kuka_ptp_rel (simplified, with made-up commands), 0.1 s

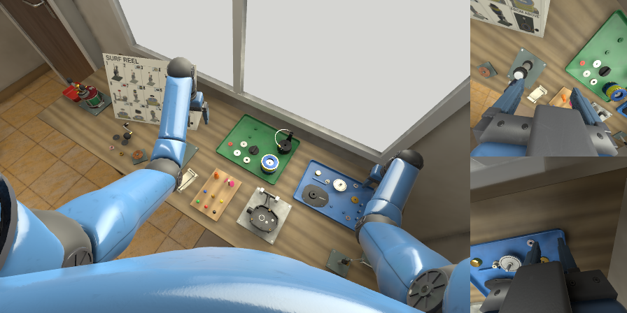R joints 34 25 60 0 -84 -9, 492 -493 46, 0 0 -100, -42 -91 0, 36. L joints 2 32 78 0 -110 -2, 616 235 217, 0 0 -100, 0 -100 0, 94. Torso joints 788. Base. Camera 96 8 896, 48 6 -87, 12 -99 0

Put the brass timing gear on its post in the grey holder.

R: PTP_REL {A1 -0.13, A2 -0.73, A3 1.79, A4 -0.02, A5 -1.05, A6 -2.62}
R: GRIP(40.6)
L: PTP_REL {A1 0.03, A2 -0.02, A3 0.05, A4 0.01, A5 -0.02, A6 -0.02}
